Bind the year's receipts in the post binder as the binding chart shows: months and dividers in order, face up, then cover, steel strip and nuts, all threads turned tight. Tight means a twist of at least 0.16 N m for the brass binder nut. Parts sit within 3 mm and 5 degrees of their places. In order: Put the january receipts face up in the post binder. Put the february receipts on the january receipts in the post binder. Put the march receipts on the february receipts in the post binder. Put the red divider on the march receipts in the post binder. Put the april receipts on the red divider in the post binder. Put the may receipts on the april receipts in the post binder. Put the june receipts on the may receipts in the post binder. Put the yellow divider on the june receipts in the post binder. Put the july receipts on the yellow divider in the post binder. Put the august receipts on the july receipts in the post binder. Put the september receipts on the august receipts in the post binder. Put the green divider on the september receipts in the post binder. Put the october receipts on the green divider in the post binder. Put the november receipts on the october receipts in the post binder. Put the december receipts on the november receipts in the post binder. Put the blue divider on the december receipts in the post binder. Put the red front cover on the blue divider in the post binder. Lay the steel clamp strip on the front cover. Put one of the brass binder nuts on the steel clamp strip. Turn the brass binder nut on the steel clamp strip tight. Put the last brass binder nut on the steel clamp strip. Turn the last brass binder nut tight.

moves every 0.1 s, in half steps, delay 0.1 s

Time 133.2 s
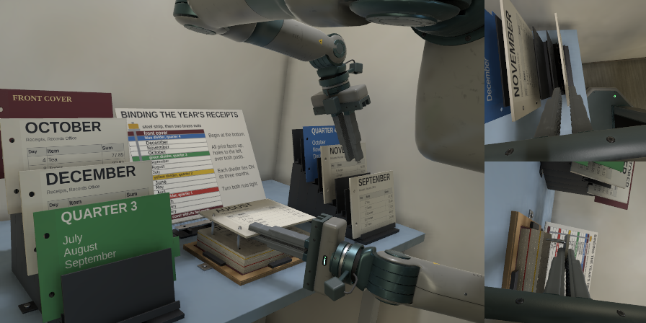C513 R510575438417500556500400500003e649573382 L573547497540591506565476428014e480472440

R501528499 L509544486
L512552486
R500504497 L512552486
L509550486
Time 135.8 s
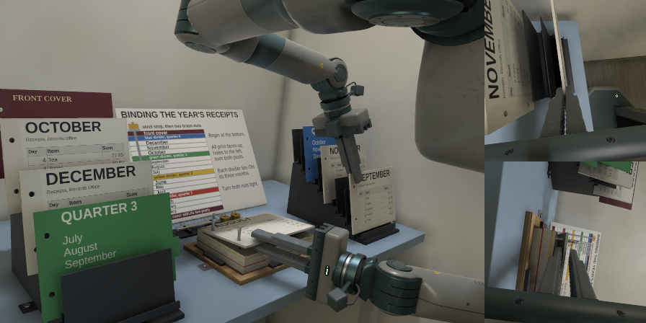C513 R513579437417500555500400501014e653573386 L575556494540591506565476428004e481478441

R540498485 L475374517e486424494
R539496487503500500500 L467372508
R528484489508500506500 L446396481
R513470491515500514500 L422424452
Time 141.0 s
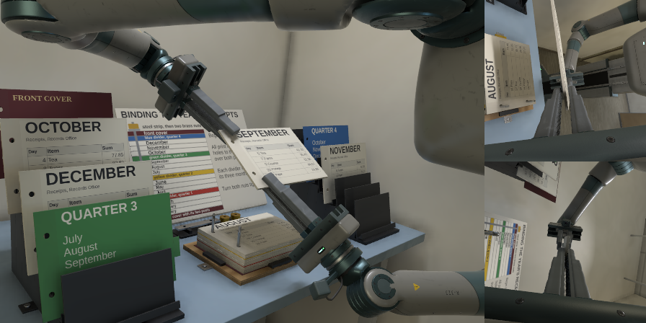C513 R513548434428444542539418458003e645578420 L497532450577554466539418458014e435483388

Re495496518 L479470527
Re490496533
R503502500499500499500e491496538 L497492505
R500514503493500493500e501498516 L491488511501500501500
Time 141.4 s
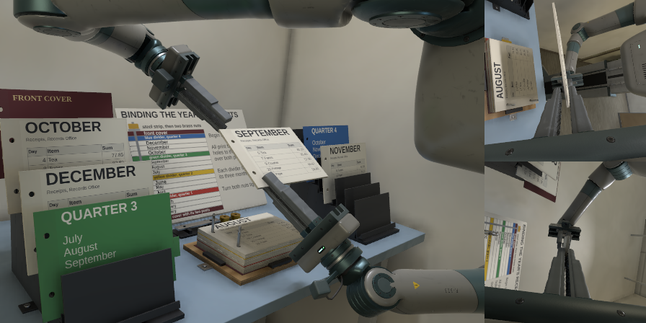C513 R513548434428445542539418458003e645578423 L493527454577554466539418458014e437481392

R497526505484500485500e512500486 L491486514505500506500
R495540507474500477500 L508496500515500514500
R494550508469502471500 L534514478523500522500
R494558508466502468500 L555526459528500526500
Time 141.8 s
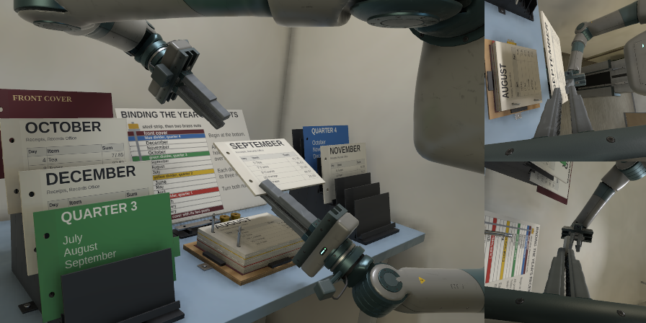C513 R512553435424456547531411467003e647578421 L493527455575559469542422454014e437479393

R494560508465500467500 L567532448530500527500
R495562510465500467500 L575536443530500527500
R497558508466500468500 L581538441530500527500e480482445
R498552507470500473500 L584540438531500526500
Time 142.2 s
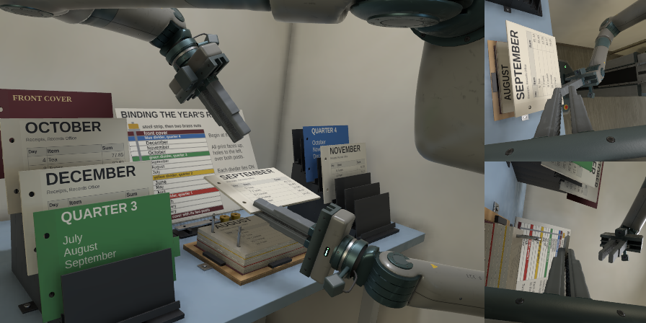C513 R511563437418483554512402487003e651577407 L504533447563575480554439442014e432476382

R500538503477500478500 L578534443529500523500
R501522501 L553522460519500515500
hold
hold
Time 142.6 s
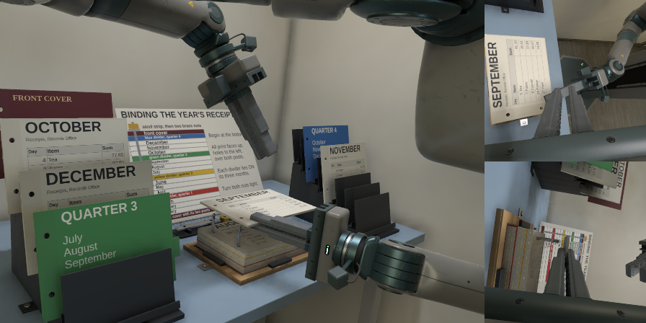C513 R510570437416500555500400499003e651575394 L515538438553584493561456434014e430473375

L504500499
R501498499
hold
hold
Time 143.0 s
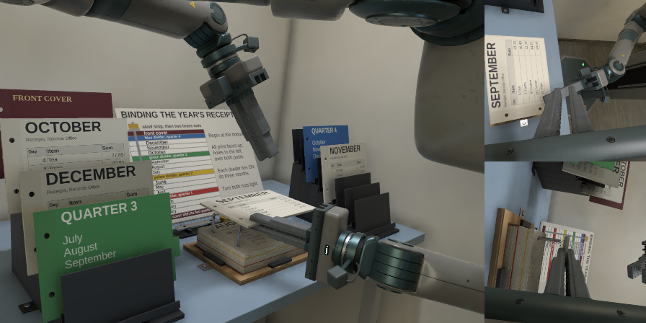C513 R510570438417500555500400500003e651575394 L515538438553584492561456434014e430474375

R502500496499500501500
R500502494 L500498497
R500506494 L482496486501500504500
R502506496 L458494471501502507500
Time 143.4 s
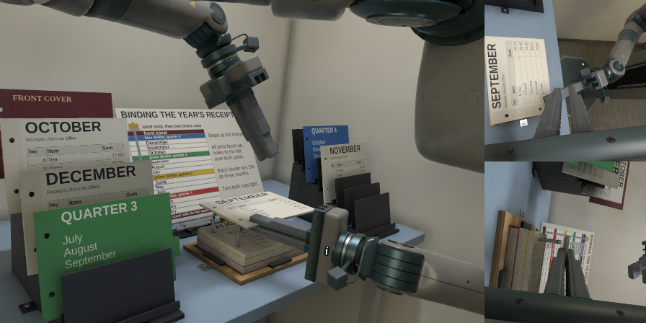C513 R510570437417500555500400501003e651575393 L515538438553584492561456434014e430474375

R503510497 L429492454502502511500
R503514500 L408492443502504514500e482482411
R503518500 L399494435503504516500e487476404
R503516500 L396496432502504517500
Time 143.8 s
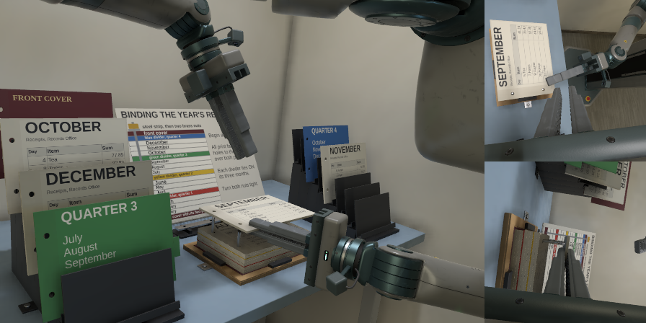C513 R510573437416500555500400501003e651575394 L502537430548588493562461432014e428472364

R503512500 L395498431501504516500
L393498432501504516500
L393502432501504516500
L393506432502504514500
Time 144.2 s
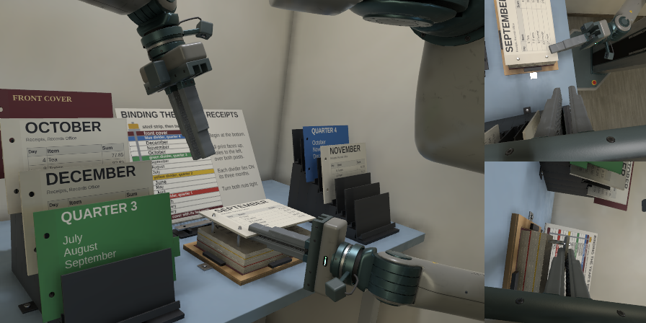C513 R510575437416500555500400501003e651575395 L482538417539592493564468430014e427469342

L396510432502502514500
L397514434502502514500e513500413
L411514440501502513500
L428514452501502510500
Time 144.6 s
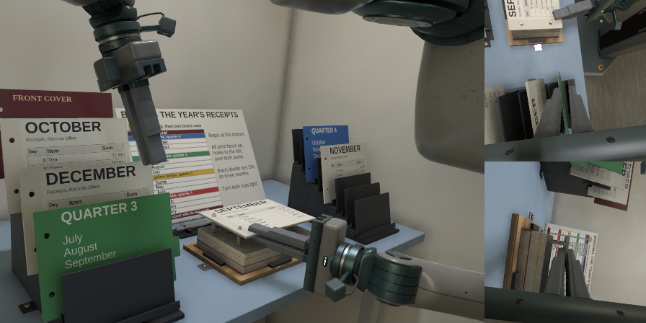C513 R510575437416500555500400501003e651575395 L464540406532595495565474429014e429470326

L456508469
L478504485498502504500
hold
L501498499
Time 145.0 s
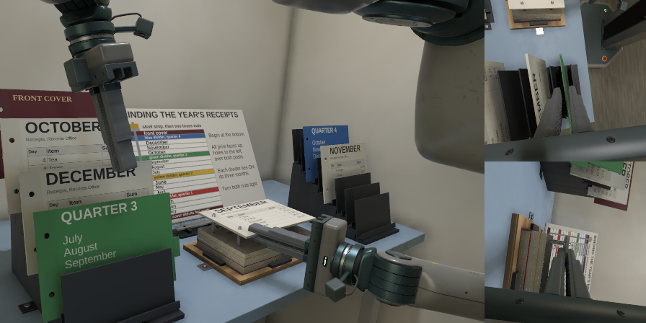C513 R510575437417500555500400501003e651575395 L458541402529595494565476428014e429470322

hold
hold
R501510499 L506512497
R501522499 L509528495
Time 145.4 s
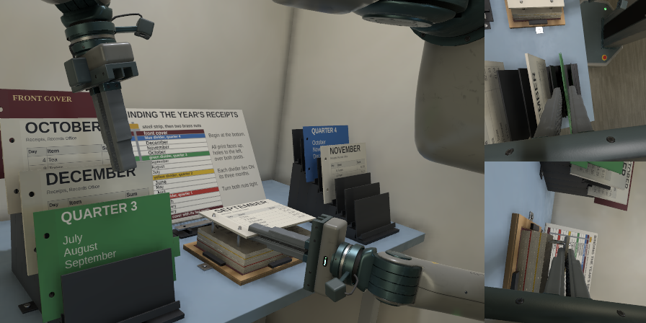C513 R510575437417500555500400501003e651575395 L458542402529596494565476428014e429470322

R503520500 L512544492
R503510500 L513552491
L513554488
L512550489
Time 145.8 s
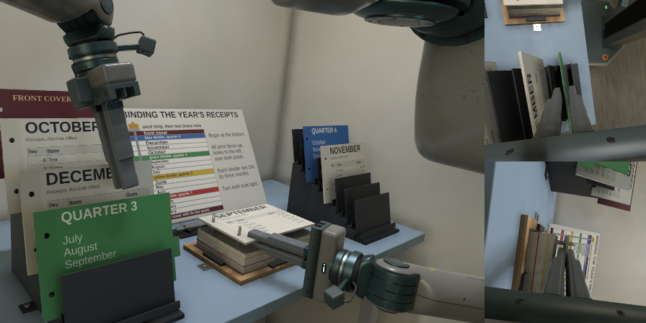C513 R510578437417500555500400501003e651576396 L459549401529596494565476428014e429472322

L510542491
L509534492
L507520496
hold
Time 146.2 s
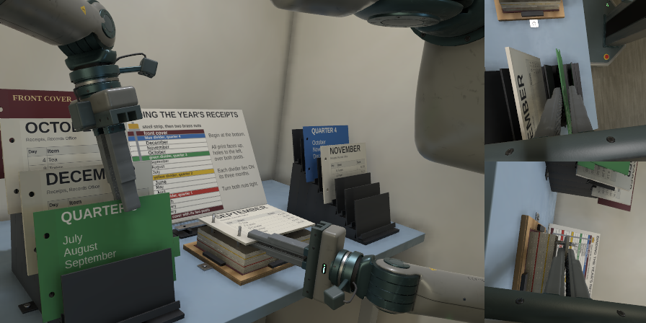C513 R510578437417500555500400501003e651576396 L460557399529596494565475428014e430475321

hold
hold
R503498500500500500510 L501498499500500500486
hold
hold
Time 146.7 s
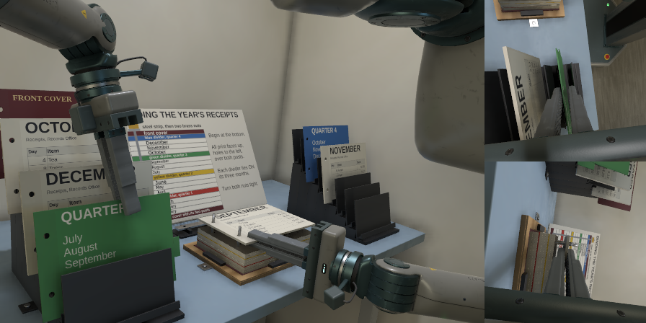C513 R510578437417500555500400501005e651576396 L461557399529596494565476428002e430475321

hold
R504498499 L503494500
R512498495 L500480503
R522498491 L495458510
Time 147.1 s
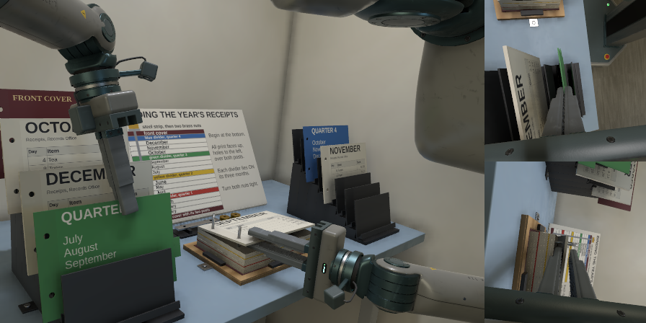C513 R510578437417500555500400501014e652576396 L460557399529596494565476428001e430475321

R533498489 L489426515e496474504
R537498488 L487400522e497466511
R539498487 L497386532e494462524
R536496486501500501500 L514390546e491466543
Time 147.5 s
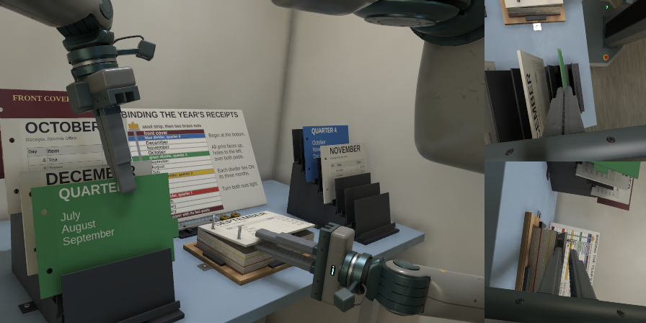C513 R515578435417501555500400501014e657574396 L458545402529596494565476428001e429470323

R528484489508500506500 L542416565e488470573
R515470492515500514500 L569444580e486472596
R509452495526500523500 L587464588
R505438493531500529500 L596472592
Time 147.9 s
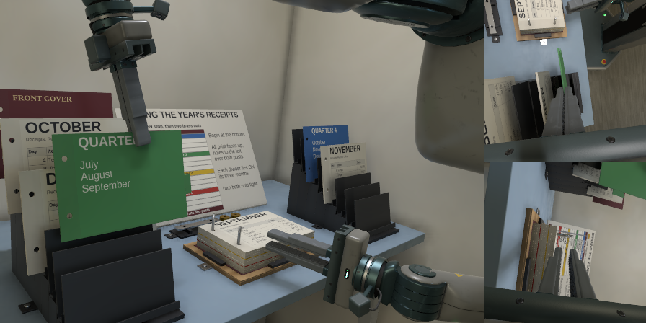C513 R519576433417496555503400497013e660574398 L464532411529596494565476428001e428466333

R506430489535500533500 L598474592
R506428486536500535500 L598474592
R508428485536500535500 L597476590e512480624
R508430485536500535500 L597476590e520478627
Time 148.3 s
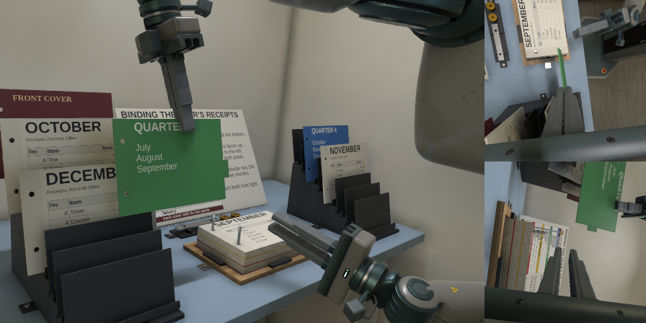C513 R520566432420471552520404478013e657576410 L480528427528596493565475428001e427463354

R509438486532498530500 L596484589495500494500e526484627
R508450488527498524500 L592492587488500487500e533498629
R506468492516500515500 L579504577478498479500
L566512562473498473500
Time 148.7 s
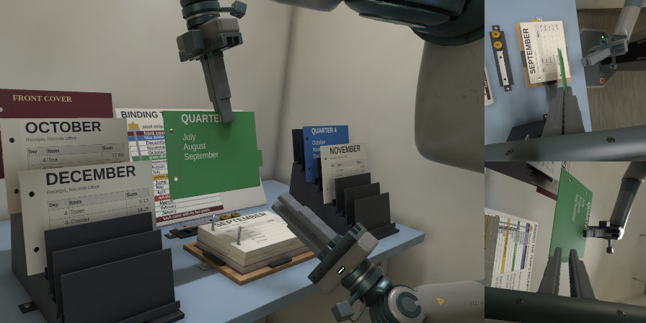C513 R521555430427447543537416460013e651577421 L497525445533594489564469430001e433461382

R501492499503500503500 L555518553468500470500
L551520548469500469500
L550520547466500468500
L548520548468500470500
